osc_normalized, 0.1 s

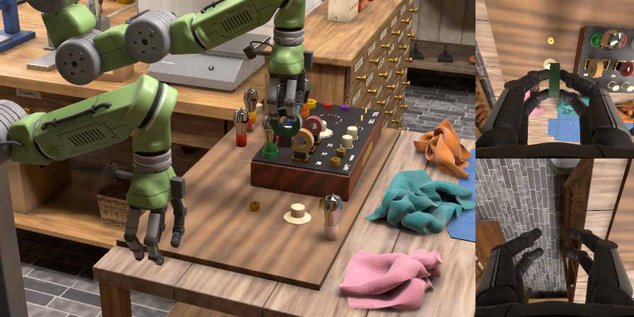R 503 -180 152, 0 0 -100, 0 100 0, 40, tips 18 -28 146, 18 28 146, -18 28 146, -18 -28 146. L 582 243 244, 0 0 -100, -6 100 0, 8, tips 18 12 145, 18 -13 146, -18 -13 145, -18 12 145. Base. Camera 1036 -1121 821, -34 84 -43, 93 38 0

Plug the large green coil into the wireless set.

[0.000, 0.002, 0.000, 0.000, 0.000, 0.000, 0.36, 0.000, 0.000, 0.000, 0.000, 0.000, 0.000, 0.000, 0.000, 0.000, 0.000, 0.000, 0.000, 0.007, 0.175, 0.037, 0.000, 0.000, 0.000, 1.00, 0.000, 0.000, 0.000, 0.000, 0.000, 0.000, 0.000, 0.000, 0.000, 0.000, 0.000, 0.000, 0.000, 0.000, 0.000]
